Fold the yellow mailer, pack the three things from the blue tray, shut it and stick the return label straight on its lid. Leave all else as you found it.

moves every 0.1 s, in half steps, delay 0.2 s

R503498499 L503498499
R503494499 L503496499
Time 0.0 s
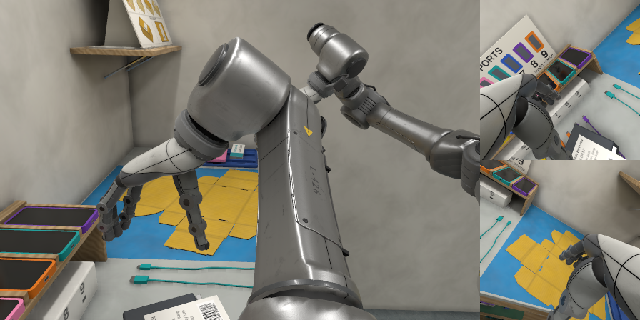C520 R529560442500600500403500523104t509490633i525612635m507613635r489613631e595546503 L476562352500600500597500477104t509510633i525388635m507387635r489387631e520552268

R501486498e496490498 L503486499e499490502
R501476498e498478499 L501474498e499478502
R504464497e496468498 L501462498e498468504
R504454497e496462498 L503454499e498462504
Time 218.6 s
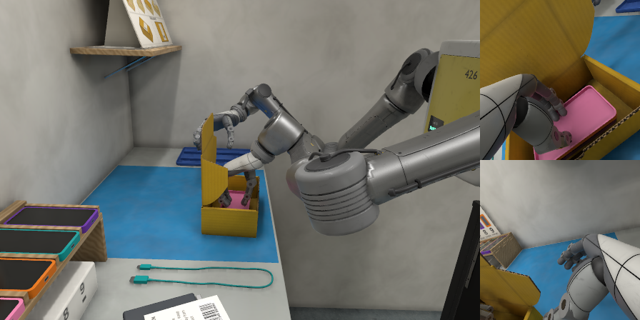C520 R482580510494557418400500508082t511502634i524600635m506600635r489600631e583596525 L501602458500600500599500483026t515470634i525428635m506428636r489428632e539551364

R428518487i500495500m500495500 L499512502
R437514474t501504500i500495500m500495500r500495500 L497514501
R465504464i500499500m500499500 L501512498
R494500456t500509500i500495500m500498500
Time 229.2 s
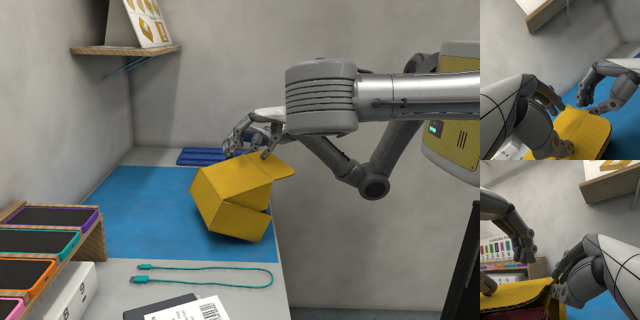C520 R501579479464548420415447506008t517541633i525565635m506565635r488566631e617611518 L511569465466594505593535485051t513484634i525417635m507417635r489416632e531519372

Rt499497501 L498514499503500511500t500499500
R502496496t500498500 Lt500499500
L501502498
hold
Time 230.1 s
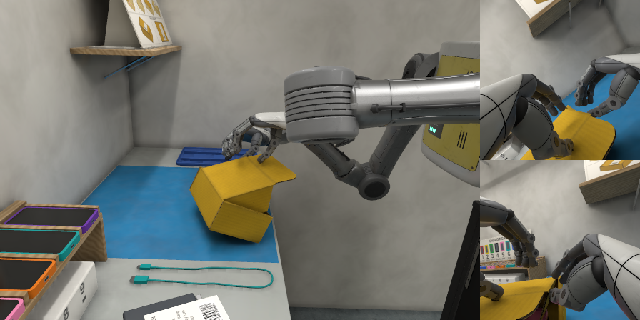C520 R501579479464548420415447505017t516533634i525567635m506567635r488567631e616611519 L510571465460591507590541485048t513481634i525417635m507417635r489416632e531522373

R500494538t500501500 L497498496501500498500
R502492544 L489494494
R505488555 L480492490502500496500
R508488558e504486540 L473492486503500495500
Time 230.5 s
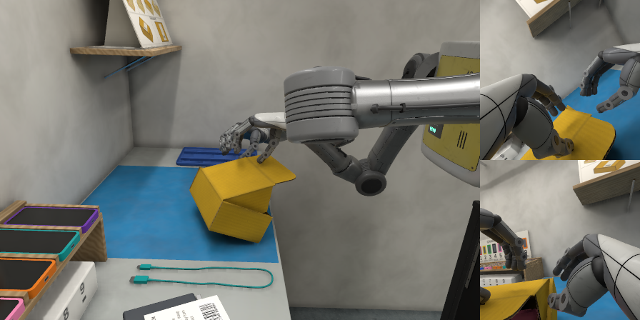C520 R499578486464548420415447506029t515527634i525573635m506573635r488573631e616609524 L509571465461592507590540485048t513481635i525417635m507417635r489416632e531522372

R507492539 L472494485504500493500t500502499
L470494484504500493500e502492474
L468496483504500493500e503492472
L470496484504500493500e502492479
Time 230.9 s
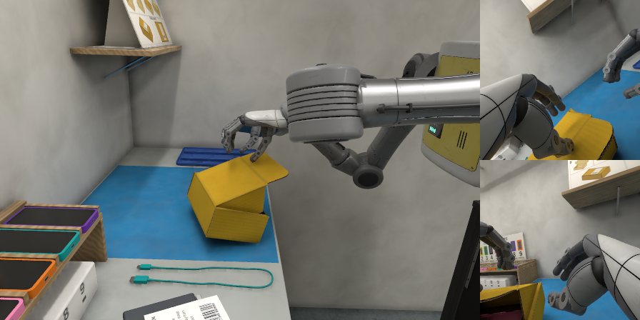C520 R500576497464548420415447506028t515528634i525573635m506573635r488573631e617607532 L504570463464593508592537486048t513481634i525417635m507417635r489416632e532521368

L472498485504500493500
L472498488504500493500
L475498487503500495500
L480500487502500496500
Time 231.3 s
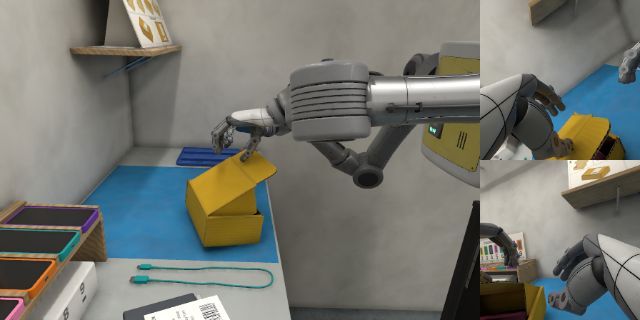C520 R500576497464548420415447506028t515528634i525573635m506573635r488573631e617607532 L497570460470595510594531486048t513481633i525417635m507417635r489416632e532519363

L485502490504500497500t500503501
L487502491504500497500
L492500494
hold
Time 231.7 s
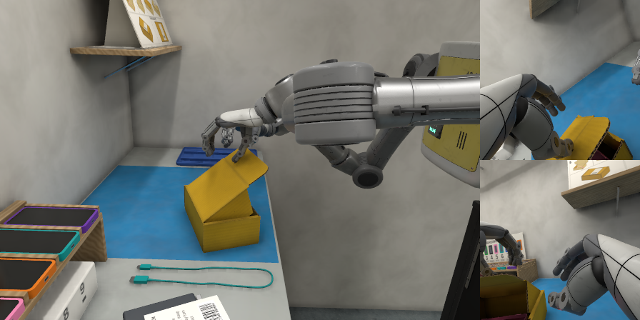C520 R500576497464548420415447506028t515528634i525573635m506573635r488573631e617607532 L492570458474596512595528487049t513482634i525417635m507417635r489416632e533519360

L503498499500500500500t500501500
Lt500500501
Lt500499500
hold
hold
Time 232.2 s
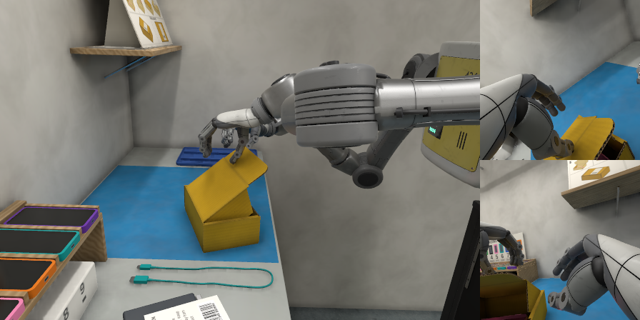C520 R500576497464548420415447506028t515528634i525573635m506573635r488573631e617607532 L491570458475596512595527487049t513483635i525417635m507417635r489416632e533519359

R503496499
R504496500
hold
hold
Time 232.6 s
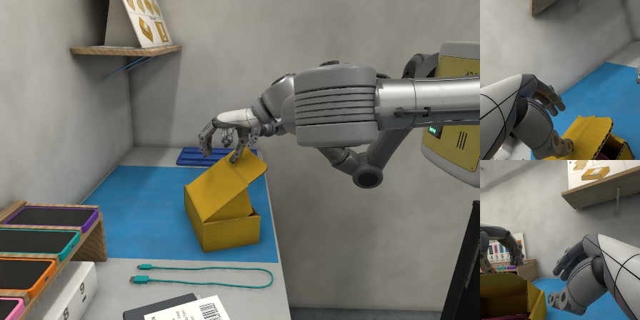C520 R500576497464548420415447506028t515528634i525573635m506573635r488573631e617607532 L491570458475596512595527487048t513481634i525417635m507417635r489416632e533519359

hold
L490484493t500497500i500503500m500503500r500504500
L477468488t501493500i500506500m500507500r500507500e499474493
L467460485t502491500i500509500m500509500r500510500
L464456483t502490500i500510500m500510500r500506500
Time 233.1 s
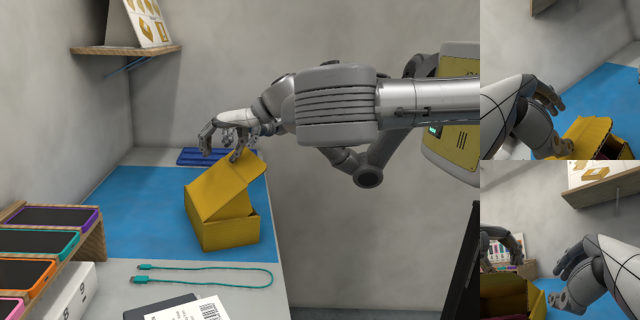C520 R501576497464548420415447506028t515528634i525573635m506573635r488573631e617607533 L490569458475596512595527487047t513481634i525418635m507418635r489417632e533518359

L462444478500502500500t501496500i500504500m500505500r500506500
R507498495504500500500 L466432471498506499500t501497500i500504500m500504500
R534502473522502498500 L470422457496512498500t500496499e515442458
R563508447540502496500 L479420444495520497500t500501500i500501500e523438442
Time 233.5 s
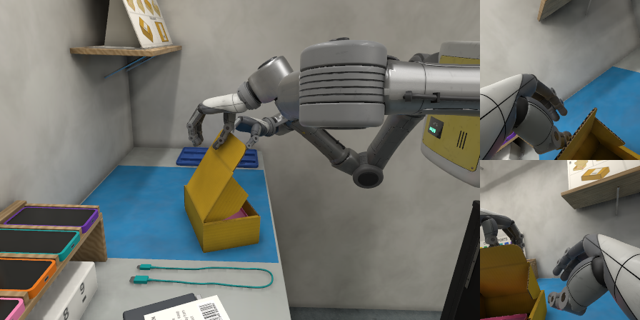C520 R501576497464548420415447506028t515528634i525573635m506573635r488573631e617607533 L482560454475596512595527486025t515470634i525428635m507429635r489427632e533511356

R572508431549502496500 L499444423494530495500t500499500i499501500e533452423
R564510425551502497500 L518476405492538494500t500493498i499504499m500502499
R550512422549500496500 L534496391491540491500t500499500i500501500m500501500
R541514420547500495500 L548500385489540490500m500499500
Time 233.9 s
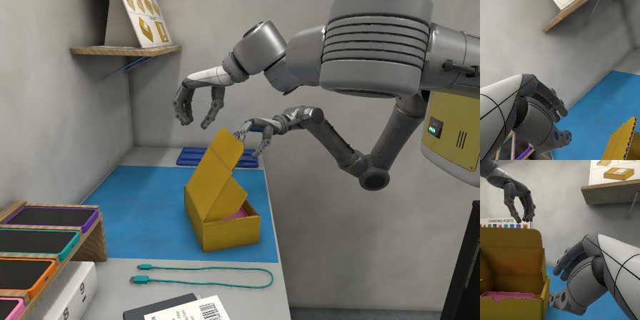C520 R511579489464567435414449494028t515528634i525573635m506573635r488573631e622609530 L478545443479597512593523471023t515469634i525430635m507431635r489429632e538499343

R535514415545500496500 L555500389489542490500t499504501e576464402
R529514409543502495500 L558504397489542490500m500499500e574464419
R518516404543502495500 L554522409489542490500e564474437
R510514406540500496500e427494449 L550546418488542489500
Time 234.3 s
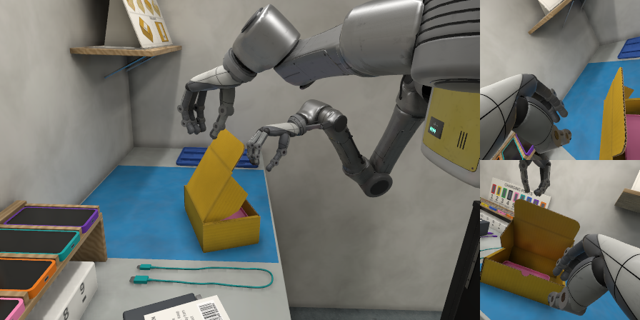C520 R520583473466587463413456478028t515529634i525573635m506573635r488573631e618611521 L487545419488599509581515443021t516467634i525431635m507430635r489429632e553493320

R505508442526500498500e446490479 L549572424488544489500
R502502483 L547582436488540489500
L534554466493526492500
L516518490
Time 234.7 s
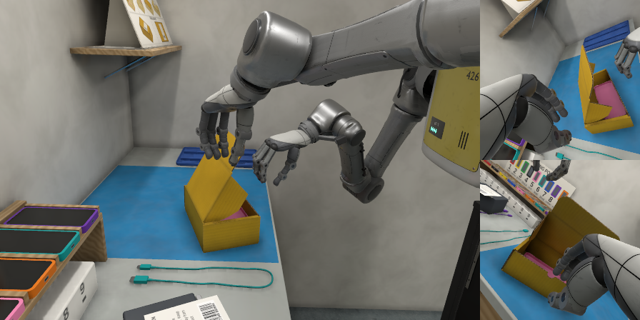C520 R523586456467594489411465469028t515529634i525573635m506573635r488573631e606611511 L498554400496600504559505419022t515468634i525431635m507430635r489429632e565490307

hold
hold
hold
hold
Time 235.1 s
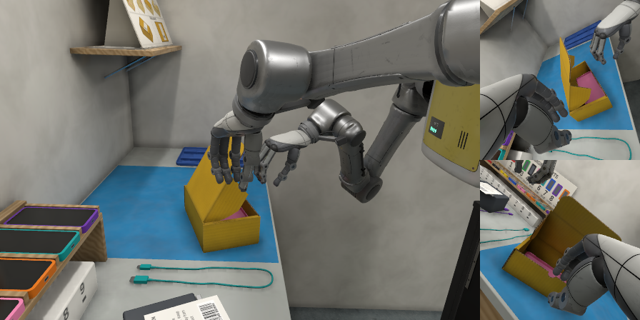C520 R523586456468594489411466469028t515529634i525573635m506573635r488573631e605610511 L502561395499600501549501413022t515468634i525431635m507430635r489429632e568492305

L503500504
R503498504 L503500506
hold
hold
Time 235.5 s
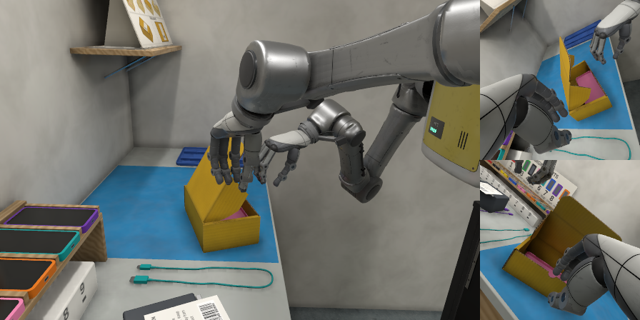C520 R523586456468594489411466469028t515529634i525573635m506573635r488573631e605610511 L502561395500600501550501413022t515468634i525431635m507430635r489429632e567492305

hold
R472502490501500498500
R440508478503500495500e439480495
R428518474502500492500e431474507
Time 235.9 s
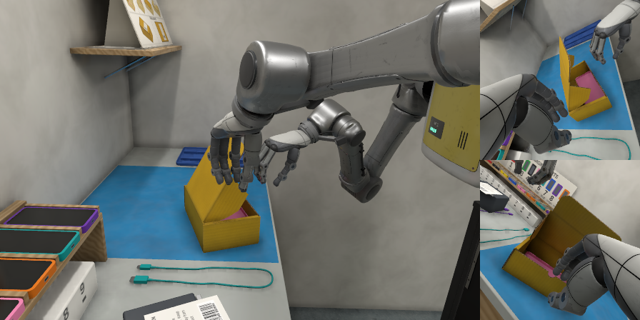C520 R522586456468594489411466469028t515528634i525573635m506573635r488573631e605610511 L502561396500600501550501413022t515468634i525431635m507430635r489429632e567492305

R435530478502500492500e446476508
R461538489501500494500e478490504
R486540497502500496500e504502505
R498540499e518506505
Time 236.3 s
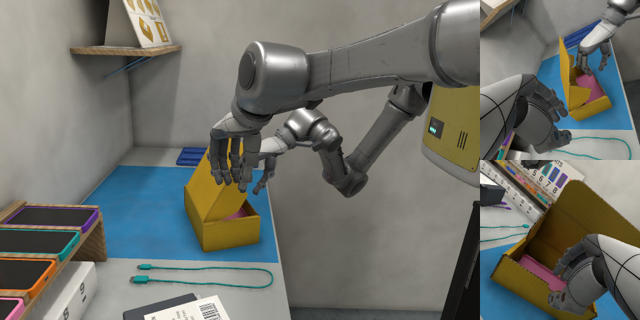C520 R508592451474596491409473468028t515529634i525573635m506573635r488573631e593606511 L501561395500600501550501413022t515468634i525431635m507430635r489429632e567492305

R500536500500500500500
R502524501
R501508503
hold
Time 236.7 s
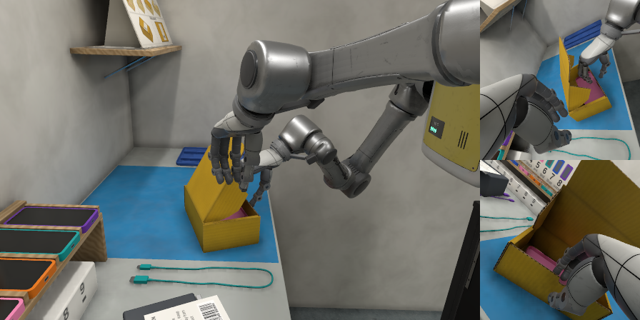C520 R507600450476597492409474468028t515529634i525573635m506573635r488573631e596607512 L502561396500600501550501413022t515468634i525431635m507430635r489429632e567492305

hold
Rt500502500i500499500m500498500r500498500
Rt501505500i500496500m500495500r500495500
Rm500495500
Rt501504500i500496500m500495500r500495500
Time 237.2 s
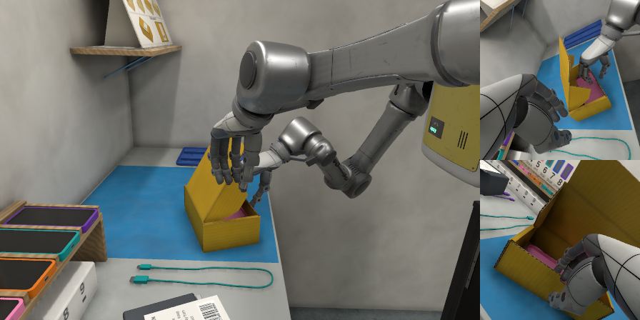C520 R507601450475597492409474468026t515530634i525572635m506572635r488572631e596607512 L502561396500600501550501413022t515468634i525431635m507430635r489429632e567492305

Rt501504500i500496500m500495500r500495500
Ri500496500m500495500r500495500
Rt501503500i500495500m500495500r500495500
Rt501503500i500495500m500495500r500495500
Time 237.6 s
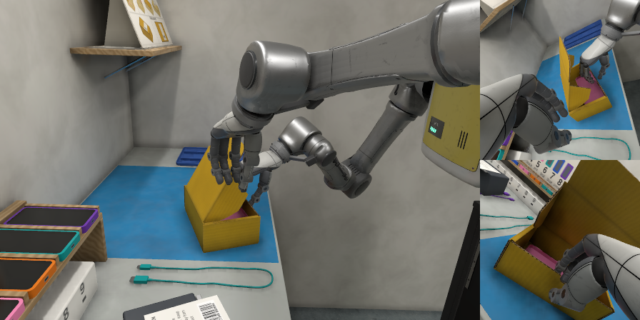C520 R507601450475597492409474468014t516535634i525567635m506565635r488565631e596607512 L502561396500600501550501413022t515468634i525431635m507430635r489429632e567492305

Rt501504500i500495500m500495500r500495500
Ri500495500m500495500r500495500
Rt501503500i500495500m500499499r500499500
Rt501504500i500495500m500500499
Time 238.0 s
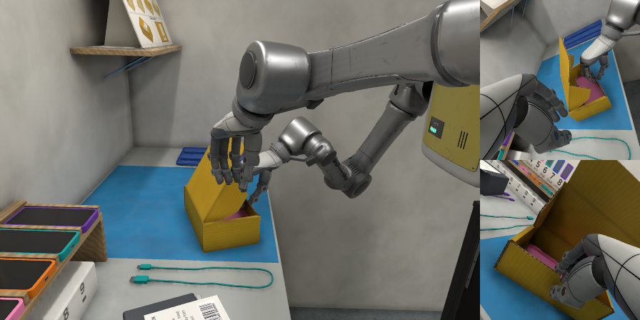C520 R507601450475597492409474468004t517539634i525561635m506559636r488560632e596607512 L502561395500600501550501413022t515468634i525431635m507430635r489429632e567492305

Rt500504499i499498499m500498499r500498499
Rt501511496i498494497m500495499
Rt502518492i497490495m500493497r500496499
Rt502519492m499493497
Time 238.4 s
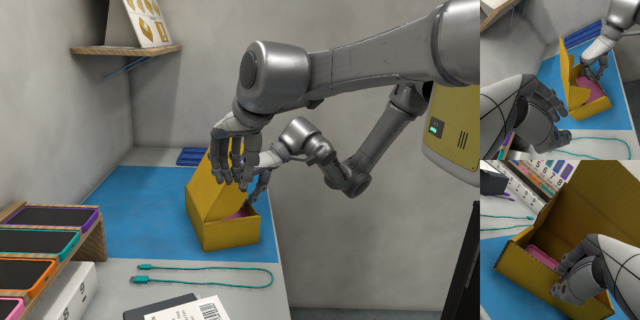C520 R507601450475597492409474468000t517541634i525558636m507558635r488559632e596607512 L502561396500600501550501413022t515468634i525431635m507430635r489429632e567492305

Rt502519493i498490496m499493497
Rt501519493r500496498
Rt501519493m500493497
Rt501519493
Rt501519493
Rt501519493r501497499
Rt501519492
Rt501519492
Rt501519492
Rt501519492m499492496
Rt500519493i499490496
R502494501501502498500t500518493
R502490501500504496500t500519492
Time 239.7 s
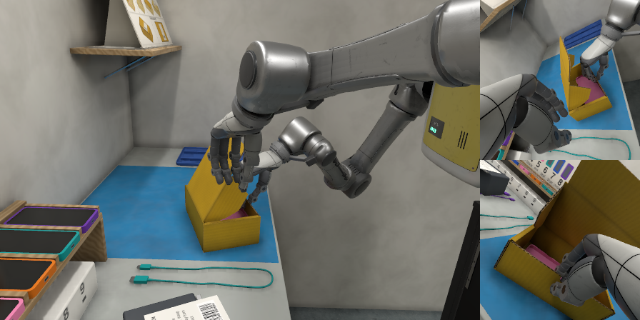C520 R507601450476597492409474467000t517543634i524557635m506557635r489558632e596607512 L502561395500600501550501413022t515468634i525431635m507430635r489429632e567492305

R500484500502506492500t500519492i499491496
R500478500504508488500t500519492
R502474501505512487500t500519492e451478490
R502470501504516484500t500519492e440470498
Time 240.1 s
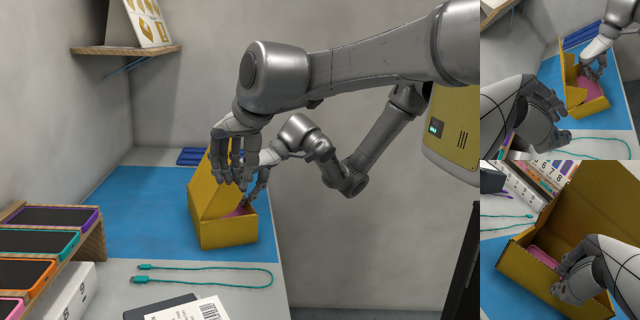C520 R507599450480598494407479470000t517542634i525557635m506556635r489557631e594606510 L502561396500600501550501413022t515468634i525431635m507430635r489429632e567492305

R500470504505518482500t500519492e442470490
R500472504505518482500t500518492e446470488
R500474504503518486500t500518493e449470494
R501476507503518486500t500518493e458474490
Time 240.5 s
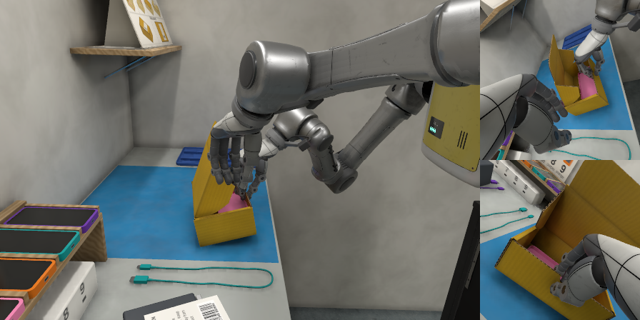C520 R507594451492600499402492481000t517543634i525557635m506556635r489557631e583601508 L502561396500600501550501413022t515468634i525431635m507430635r489429632e567492305

R500478509502518488500t500518493e466478487
R501482507501514489500t500519493e470480493
R501486507500510491500t500519493e473482500
R499488506499508493500t500518493e478482502
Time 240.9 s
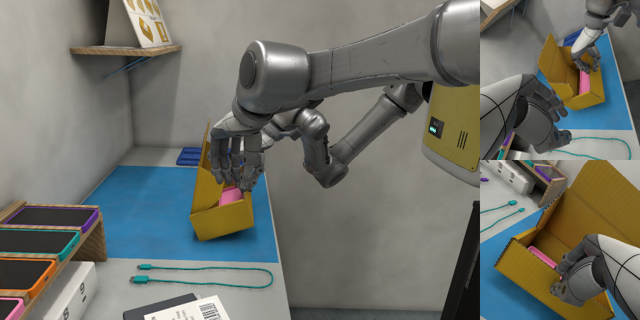C520 R507590452502600500400502494000t517542633i525557635m506556635r489557631e574596506 L502561395500600501550501413022t515468634i525431635m507430635r489429632e567492305

R497490505501504494500t500518493e484484501
R496492503t500518493e488490498
Rt500518493e492496498
R502496501t500518493
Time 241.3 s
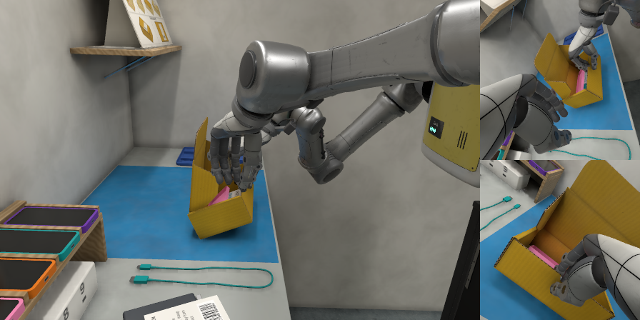C520 R507588453508600500400508499000t517543634i526557635m506556635r489557631e570592506 L502561396500600501550501413022t515468634i525431635m507430635r489429632e567492305

Rt499518493
Rt499518493
R504498502t499518493
R508502502500500504500t499518493
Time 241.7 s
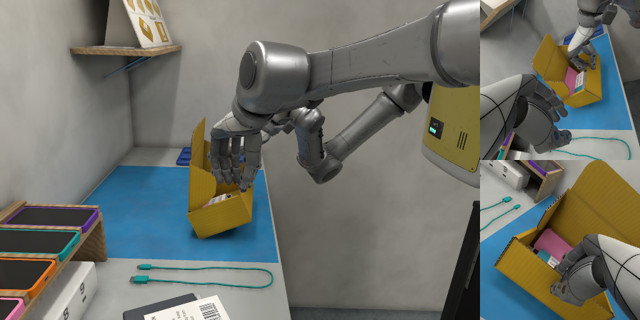C520 R506588453508600501400508499000t517543634i526557635m506556635r489557631e569592506 L502561395500600501550501413022t515468634i525431635m507430635r489429632e567492305

R514508503500500509500t499518493m500492496
R522516505499498515500t499518493
R527522505498498521500t499518493
R529528504499498524500t499518493
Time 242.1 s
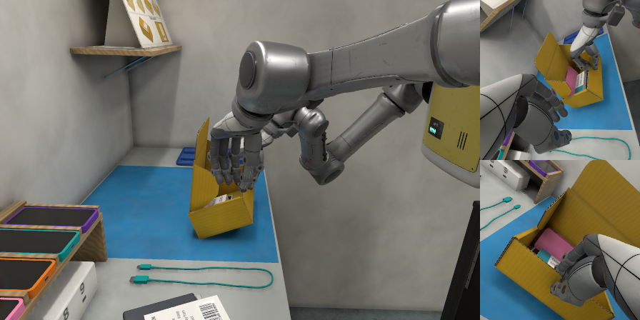C520 R508589453503600500400503498000t517543634i526557635m506556635r489557631e571593507 L502561395500600501550501413022t515468634i525431635m507430635r489429632e567492305

R529530504501498525500t499518493
R525528504500496522500t499518493
R521526504500496518500t499518493
R514522503499500515500t499518493
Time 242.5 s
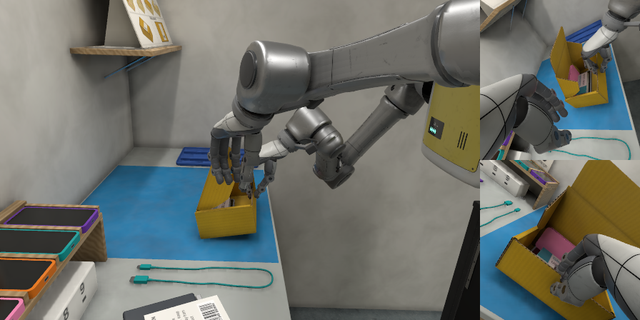C520 R513596453485599500401485497000t517543634i526557635m507556635r489557631e582600514 L502561396500600501550501413022t515468634i525431635m507430635r489429632e567492305

R512516502498500512500t499518493
R510512503498500508500t499518493
R506508501500500504500t499518493
Rt499518493
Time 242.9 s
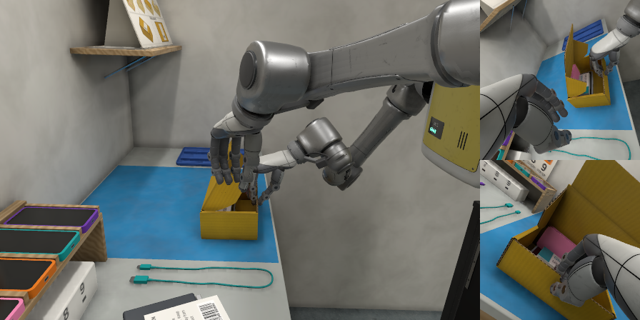C520 R515600454475597499403475496000t517543634i526557635m507556635r489556631e591603519 L502561396500600501550501413022t515468634i525431635m507430635r489429632e567492305

Rt499518493
Rt499518493
Rt499518493
Rt499514495i498493497m499494497r500499500 Lt500502500i500497500m500498500r500498500
Rt500505498i499498499m500498499 Lt499506500i500494500m500494500r500495500
Rt500499500i500501500m500501500r500501500 Lt499509500i500491500m500491500r500492500
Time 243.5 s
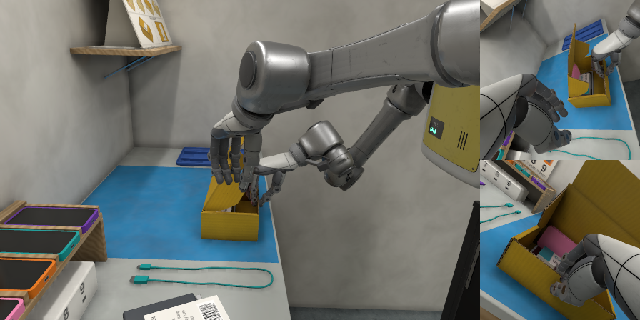C520 R516601453474597500404474496000t517543634i525557635m507556635r489556631e593604519 L502561396500600501550501413022t515468634i525431635m507430635r489429632e567492305

Lt498510500i500490500m500490500r500490500
R504500502i500501500m500501500r500501500 Lt498510500i500490500m500490500r500489500
Rt500499500i500501500m500501500r500502500 Li500493500
Rt500497500i500503500m500503500r500503500
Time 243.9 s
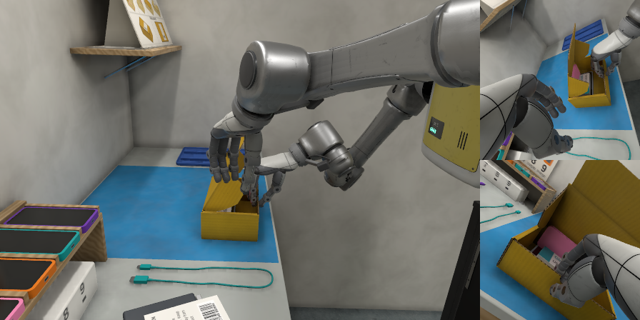C520 R516601453474597500404474496001t517541634i525559635m507557636r489557631e593604519 L502561396500600501550501413043t514479634i525420635m507420635r488419632e567492305

Rt499492500i500508500m500509500r500508500
Rt498490500i500510500m500512500r500512500
Rt498489500i500511500m500512500r500512500
Rt498489500i500510500m500511500r500512500
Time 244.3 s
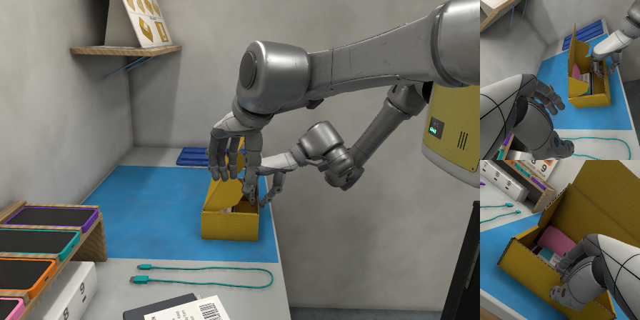C520 R516601453474597500404474496013t516536634i525565635m507564635r489563631e593604519 L502561396500600501550501413053t513484634i525415635m507415635r488414632e567492305

Rt498489500i500511500m500511500r500511500
Rt498490500i500510500m500510500r500510500
Rt499495500m500506500
hold
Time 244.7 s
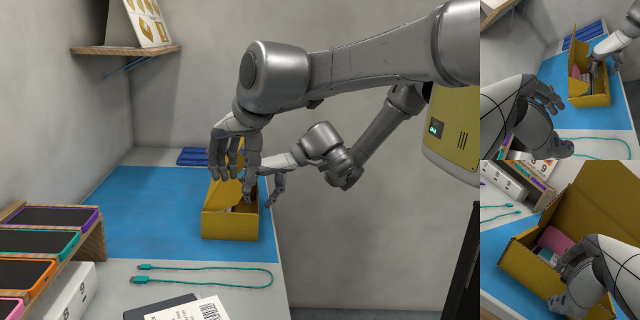C520 R516601453474597500404474496041t514522634i525579635m507579635r489579631e593604519 L502561396500600501550501413053t513484634i525415635m507415635r488414632e567492305

hold
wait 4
L496498507498502499500
L463498537498514499500
R501494503 L427498570500526500500
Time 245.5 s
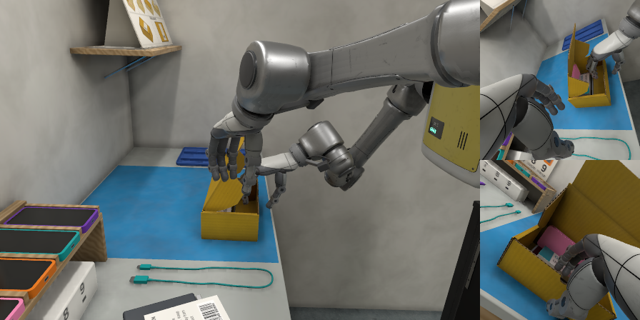C520 R516601453474597500404474496049t513518634i525583635m507583636r489583631e593604519 L502561396500600501550501413053t513484634i525415635m507415635r488414632e567492305

R500478504497504501500 L419500591500530500500
R503460504499510502500e476492481 L431498595499532502500
R509452500501510503500e471490478 L453496591501532503500
R513450505501508503500e475492483 L474498590501530503500
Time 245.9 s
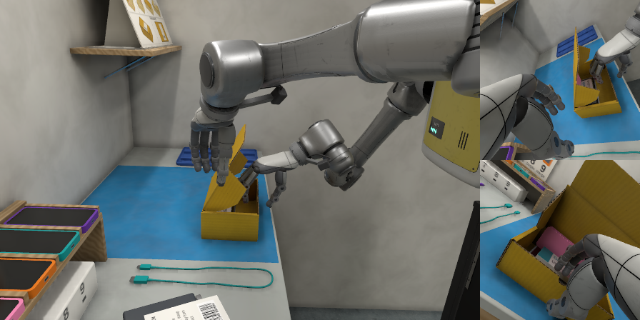C520 R516599454474596499404474497049t513518634i525583635m507583636r489583631e592604518 L489561408501600500535500406053t513484634i525415635m507415635r488414632e553496319

R523450530499498506500e494492520 L490506596501520503500
R532454560500488509500 L503514603499508502500
R535464584500486509500 L512524608499502502500e468510578
R531472588500488509500 L517530601e474512572
